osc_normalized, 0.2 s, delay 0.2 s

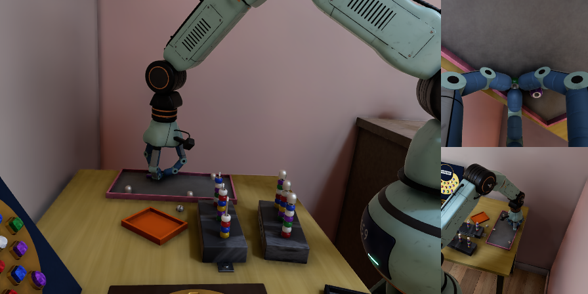R 536 -149 829, 3 -6 -100, 91 42 0, 10, tips 0 -13 133, 12 7 133, -11 7 133. Base. Camera 344 601 1150, 6 -95 -29, -99 -9 9

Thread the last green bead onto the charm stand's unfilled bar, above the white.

[-0.021, 0.029, 0.059, 0.000, 0.000, 0.014, 0.91, 0.000, 0.000, 0.000, 0.000, 0.000, 0.000, 0.000, 0.000, 0.000, 0.000, 0.000, 0.000]
